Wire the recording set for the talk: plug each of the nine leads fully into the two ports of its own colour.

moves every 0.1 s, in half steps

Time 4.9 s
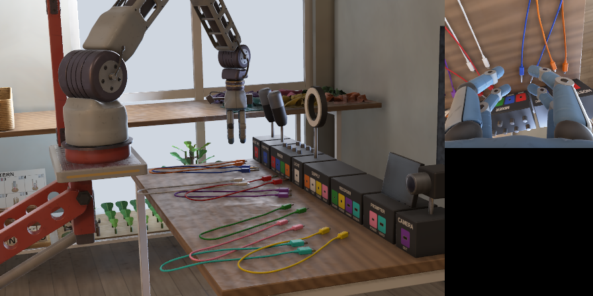C511 R509606798500600500498500600038t518469647i518523647m482523647r482477647e470472748

R499570514t500505499i500498499m500498499r500502499
R499562508502502500500t500510497i500484495m500484495r500516495
R500552504t500502500i500499500m500499500r500501500
R502538502t500502500i500500501m500500501r500500501
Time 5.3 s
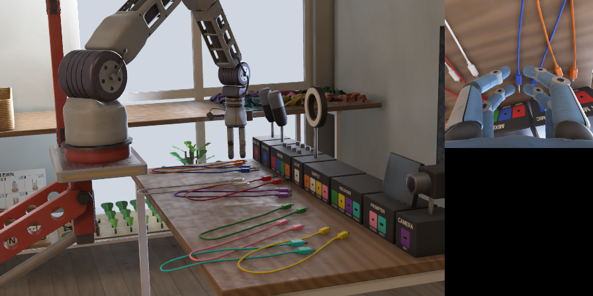C511 R509619800500600500500500600018t518479645i518513645m482513645r482487645e473480753

R500526500500500500500t500500501i500507502m500507502r500493502
R500512500
hold
hold
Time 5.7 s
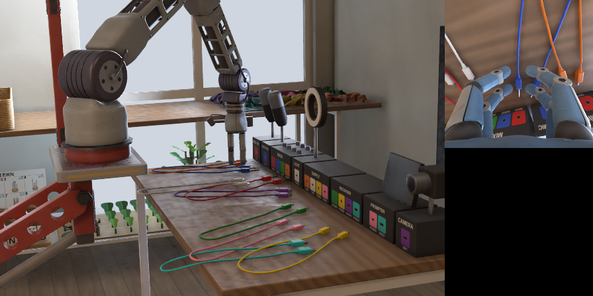C511 R509622800500600500500500600025t518479646i518520647m482520647r482480647e474483755

R500500500
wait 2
R500514500
R500528498t500501500i500498500m500498500r500502500
R500538498t500504500i500495500m500495500r500505500
R500534498
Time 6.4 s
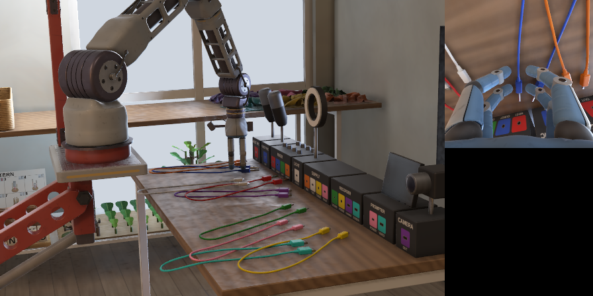C511 R509627800500600500500500600022t518481646i518519647m482519647r482481647e476486756

R500526500t500504500i500495500m500495500r500505500
R500514500t500504500i500495500m500495500r500505500
Rt500504500i500495500m500495500r500505500
R500506500t500504500i500495500r500505500
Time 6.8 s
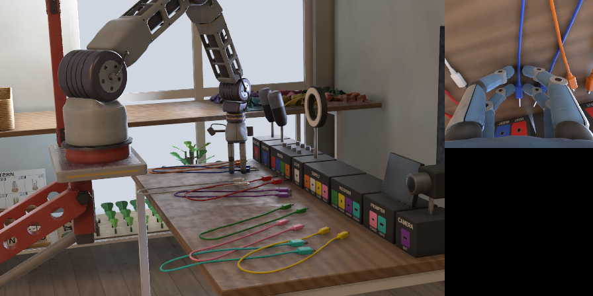C511 R509630800500600500500500600013t518485646i518514647m482514647r482485647e476488757

Rt500504501i500497500m500499500r500501500
Rt500506497i500489495m500487495r500513495
Rt500515492i500476486m500473486r500527486
R500496498500498500500t500526484i500463474m500459473r500541474
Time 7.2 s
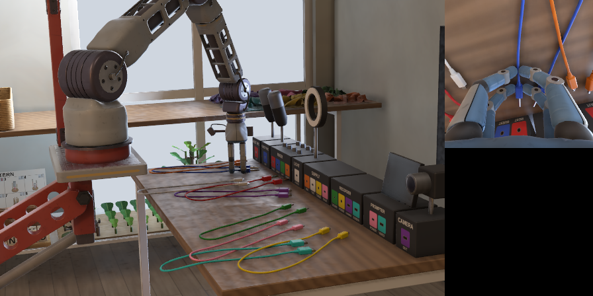C511 R509630800500600500500500600001t518491645i518507645m482512646r482487646e476488757

R500474496500496500500t500534476i500454460m500449457r500551458
R510458479500486500500
R524456454500472500500m500450458
R534472433498466502500i500458463
